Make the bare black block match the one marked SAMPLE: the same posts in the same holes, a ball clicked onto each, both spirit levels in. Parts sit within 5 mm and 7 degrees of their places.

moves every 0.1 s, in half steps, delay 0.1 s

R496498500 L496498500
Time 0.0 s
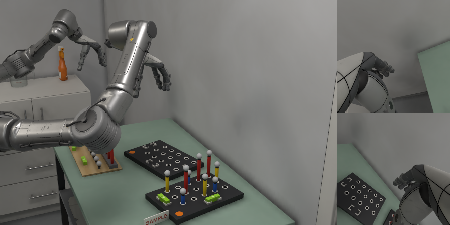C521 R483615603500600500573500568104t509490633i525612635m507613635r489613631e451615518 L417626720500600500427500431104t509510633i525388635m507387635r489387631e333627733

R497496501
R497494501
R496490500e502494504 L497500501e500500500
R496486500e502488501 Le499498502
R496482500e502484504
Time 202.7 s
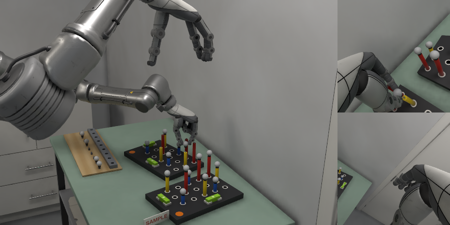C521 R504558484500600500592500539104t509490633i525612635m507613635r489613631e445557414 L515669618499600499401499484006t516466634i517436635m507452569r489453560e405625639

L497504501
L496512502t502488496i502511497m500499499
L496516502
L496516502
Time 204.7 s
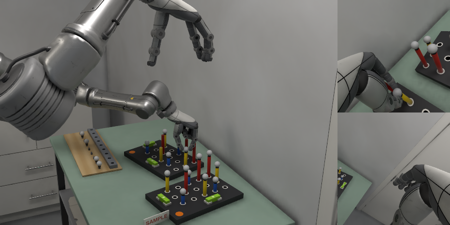C521 R504558483500600500592500539104t509490633i525612635m507613635r489613631e445557414 L516675618500600499401500484008t516466634i517434636m507451568r489453560e404627637

L495494501t500501500i500499500
L493480503t499505500i499495500m500500501e505486508
L489466507t499506500i499493499m500499504r500502505
L465462523t499504500i499495499m499501505
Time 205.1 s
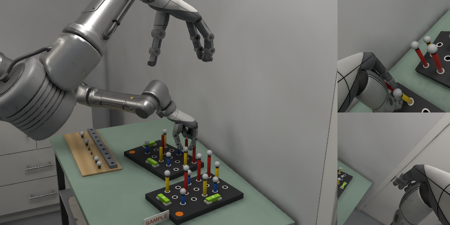C521 R504558483500600500592500539104t509490633i525612635m507613635r489613631e445557414 L515674618500600499401500484011t515468634i517432636m507451568r489453560e404626639

L437470541500498500500t500501500m499502508r500501506
L415480554t500499500m499501505r500501506
L404488561i500501500m500499504r500501505
L402496564499498502500m500500502r500501504
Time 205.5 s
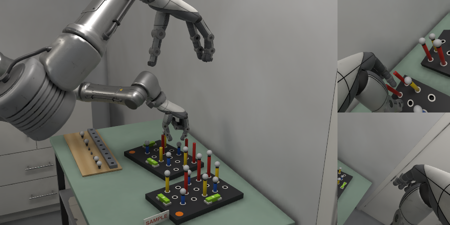C521 R504558483500600500592500539104t509490633i525612635m507613635r489613631e444557414 L504667625501600500401501483016t515472634i516427635m507453576r489455567e395627650

L403502563m500500502r500501502e416504561
L403504563499498502500m500500502
L403506563499498502500m500500502
L400508563499496502500
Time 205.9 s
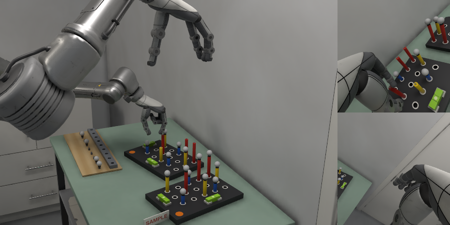C521 R504558483500600500592500539104t509490633i525612635m507613635r489613631e444557413 L484667638501600500402501482015t515471634i517428635m507452578r489457571e375629663

L400508563
L402510564499498502500m500501501
L403512563499498502500
L403514563e401472531
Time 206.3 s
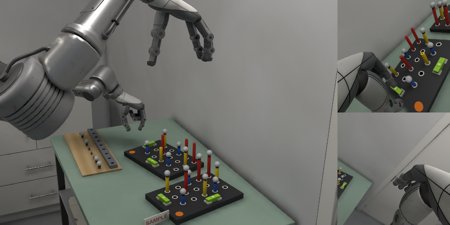C521 R504558484500600500592500539104t509490633i525612635m507613635r489613631e444557413 L464669651501600500402501480015t515471634i517428635m507453579r489457571e353628672

L403514563499498502500e403466528
L403514563e403466520
L404516561500498500500e405464514
L404516561500496500500e409456510
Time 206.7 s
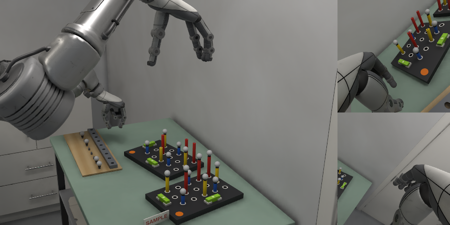C521 R504558484500600500592500539104t509490633i525612635m507613635r489613631e445558414 L446672663500600499402500478015t515471634i517428635m507453580r489457571e331622678

L404518561
L405520559
L406522557501498503500
L413524554
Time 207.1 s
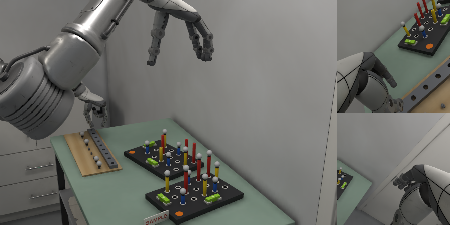C521 R504558484500600500592500539104t509490633i525612635m507613635r489613631e445557414 L423676678500600499403500477015t515471634i517428635m507453580r489457571e311612680

L426524548500498500500
L450524532
L473522514500498500500
L491512504
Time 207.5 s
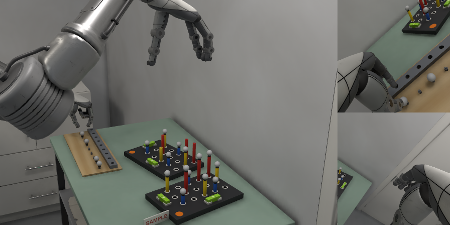C521 R504558484500600500592500539104t509490633i525612635m507613635r489613631e445558414 L408681688500600499403500476015t515471634i517428635m507453580r489457571e299604678

hold
hold
hold
hold
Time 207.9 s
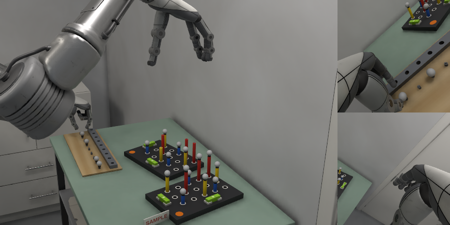C521 R504558484500600500592500539104t509490633i525612635m507613635r489613631e445558414 L407683688500600499403500475015t515471634i517428635m507453580r489457571e299605678

hold
L498516499
L500530500
L500530500
L498522499
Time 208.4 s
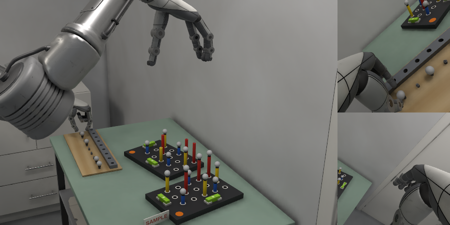C521 R504558484500600500592500539104t509490633i525612635m507613635r489613631e445558414 L407686688500600499403500475015t515471634i517428635m507453580r489457571e299607677

L497512498
hold
L498498499
hold
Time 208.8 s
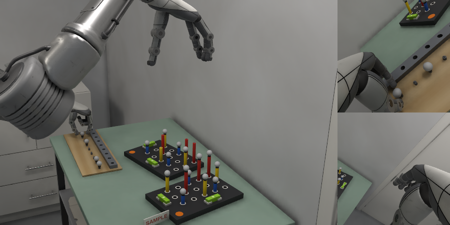C521 R504558484500600500592500539104t509490633i525612635m507613635r489613631e445557414 L407690688500600499403500475015t515471634i517428635m507453580r489457571e299610677

hold
Lt501497500i500504500
hold
Lt501497500i500504500
Lt500497500i500504500
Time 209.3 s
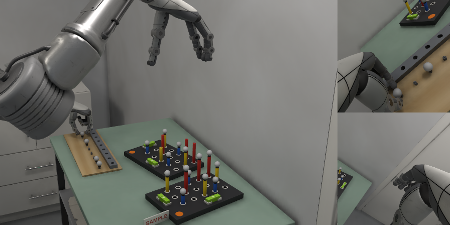C521 R504558484500600500592500539104t509490633i525612635m507613635r489613631e445557414 L407690688500600499403500475011t515469634i517431635m507453580r489457571e299610677

Li500504500
Lt500497500i500504500
Li500501500
Li500503499
L498500499t500494498i501508497m500500498r500500498
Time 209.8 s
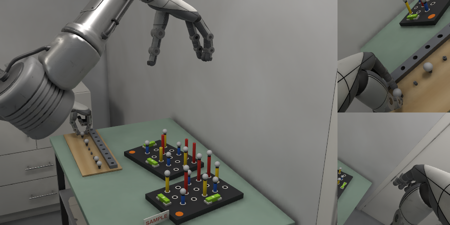C521 R504558484500600500592500539104t509490633i525612635m507613635r489613631e445557414 L407690688500600499403500475007t516467634i517434636m507453580r489457571e299610677

Lt501489497i502512496m500500496r500500497
Lt501489497r500500497
L498496499t501489497m500500497r500500497
L501482498t501489497m500500497r500500497
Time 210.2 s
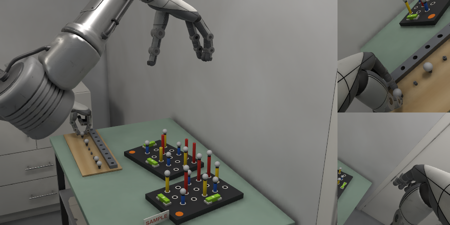C521 R504558484500600500592500539104t509490633i525612635m507613635r489613631e445557414 L407690688500600499403500475005t516466634i517436635m507453577r489457569e299610677

L507466493t501489497m500500497r500500497
L528456477t501489497m500500497r500500497
L552452461t501489497m500500497r500499497
L572454448500498500500t501489497m500500497r500499497
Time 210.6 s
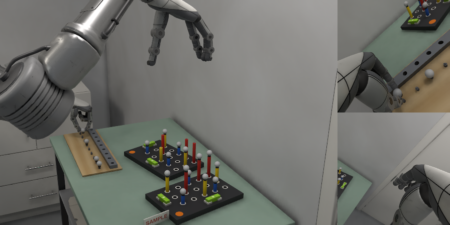C521 R504558484500600500592500539104t509490633i525612635m507613635r489613631e445557414 L410684686500600500403500475005t516466634i517436635m507453573r489457565e301608678

L579460443t501489497m500500497r500499497
L583466441t501489497m500500497r500499498
L583470438t501489497m500499498
L583472438t501489497m500499498r499498499
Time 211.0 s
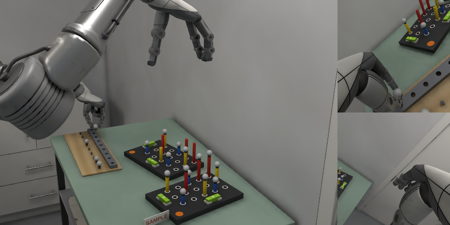C521 R504558484500600500592500539104t509490633i525612635m507613635r489613631e445557414 L424677677500600500403500474005t516466634i517436635m507453570r489455562e314616679

L584474439t501489497m500499499
L584478439500498500500t501489497
L584478439
L584480439
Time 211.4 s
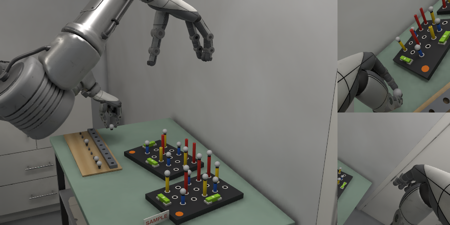C521 R504558484500600500592500539104t509490633i525612635m507613635r489613631e445557414 L443671663500600500404500474006t516466634i517436635m507452568r489453560e334625677

L584482439e602518475
L584484439e602514471
L583484438501498498500e602514464
L583486438e599512457
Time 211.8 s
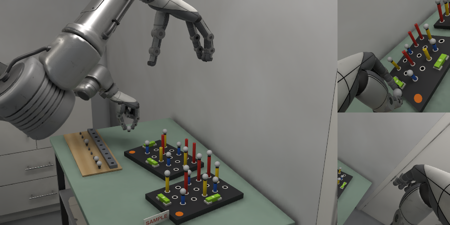C521 R504558484500600500592500539104t509490633i525612635m507613635r489613631e445557414 L463668649499600500404499473006t516466634i517436635m507452568r488453560e356629671

L584488439e596506453
L583490441
L578494442
L563502454499498497500
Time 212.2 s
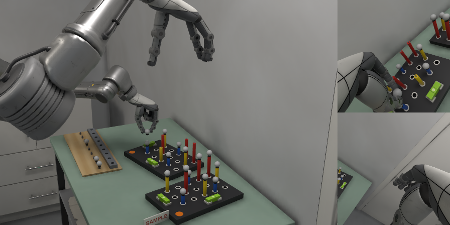C521 R504558484500600500592500539104t509490633i525612635m507613635r489613631e445557414 L480666637499600500404499472006t516466634i517436635m507452568r488453560e376630662

L544508466
L522516483
L505520496
L496514502
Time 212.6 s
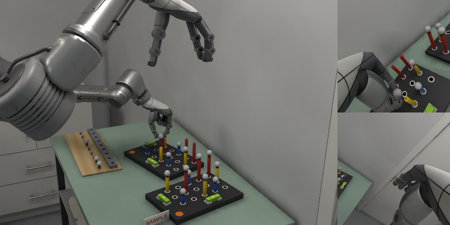C521 R504558483500600500592500539104t509490633i525612635m507613635r489613631e445557414 L493667628499600500404499471006t516466634i517436635m507452568r488453560e387631654

hold
hold
hold
L497508501
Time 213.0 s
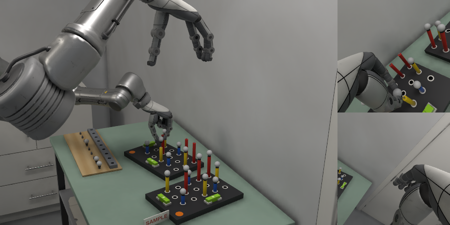C521 R504558484500600500592500539104t509490633i525612635m507613635r489613631e445557414 L493669628500600500404500471006t516466634i517436635m507452568r488453560e386632653

L498518503
L498520503
L497514501
L497510501
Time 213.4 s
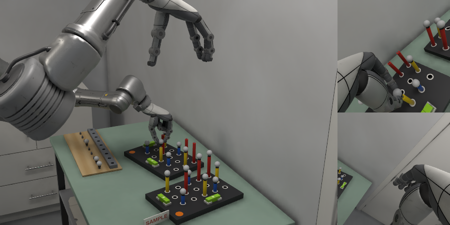C521 R504558483500600500592500539104t509490633i525612635m507613635r489613631e445557414 L493672628500600500404500471006t516466634i517436635m507452568r488453560e385633653

L497508501
L497506501
L496506502
L496504502
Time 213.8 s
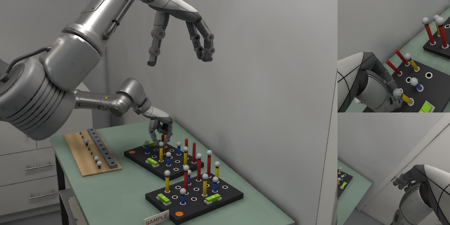C521 R504558483500600500592500539104t509490633i525612635m507613635r489613631e445557414 L493674628500600500404500471006t516466634i517436635m507452568r488453560e385634652

L496506502
hold
L497504501
hold
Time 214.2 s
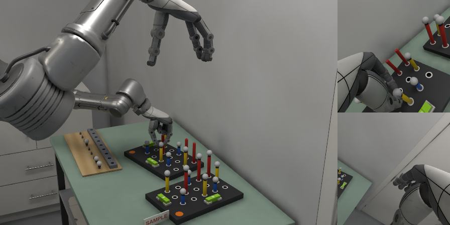C521 R504558483500600500592500539104t509490633i525612635m507613635r489613631e445557414 L493675628500600500404500471006t516466634i517436635m507452568r488453560e385635652

hold
Lt501492498i501507498
L496502502t500497499i500502499
L496500502t500501500i500499500
L497500501
L497498501t500501500
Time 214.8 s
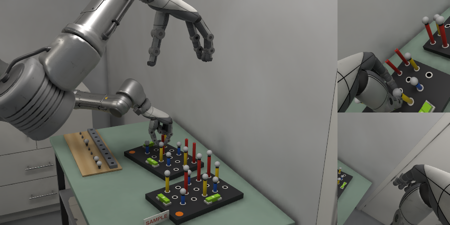C521 R504558483500600500592500539104t509490633i525612635m507613635r489613631e445558414 L493675628500600500404500471008t516467634i517434635m507452568r488453560e385635652

L496494500t500501500i500499500
L495480501t500503500i500497500
L490466505t500503500i500497500e503482514
L466462517i500496500m500500502r500502504
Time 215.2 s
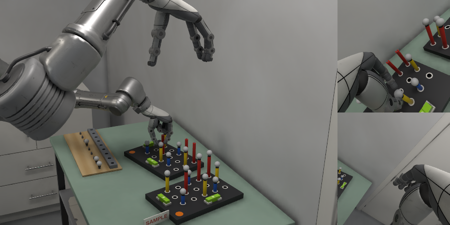C521 R504558483500600500592500539104t509490633i525612635m507613635r489613631e445557414 L493674628500600500404500471010t515468634i517433635m507452568r488453560e385634652

L439468531i499497500m500501508r501503507
L417480543499502502500i499497500m500501505r501503507
L406492550m500503505r500501506
L401502550m500502504r500500504
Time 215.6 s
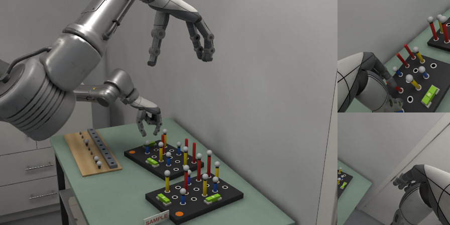C521 R504558483500600500592500539104t509490633i525612635m507613635r489613631e445558414 L479667635500600500404500472014t515471634i516428635m507453574r489457567e376632661

L401506550r500500503
L401510550500502500500e399486542
L400514552m499499502
L400518552499502502500
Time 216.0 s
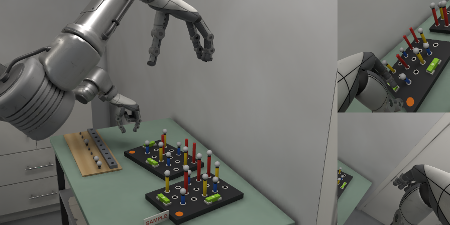C521 R504558484500600500592500539104t509490633i525612635m507613635r489613631e445558414 L462668644501600500404501473013t515471634i516428635m507455577r489457571e355631670

L403518551
L404520549m500499502
L403522548
L405524548500502500500
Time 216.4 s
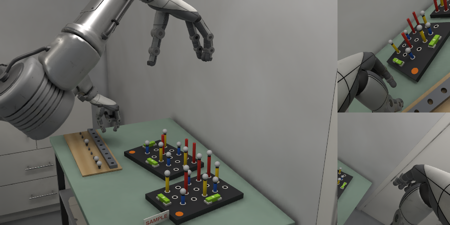C521 R504558484500600500592500539104t509490633i525612635m507613635r489613631e445558414 L439673656500600499404500473014t515471634i516427635m507454579r489457571e332627676

L407526549
L415530544
L426532537
L451528522
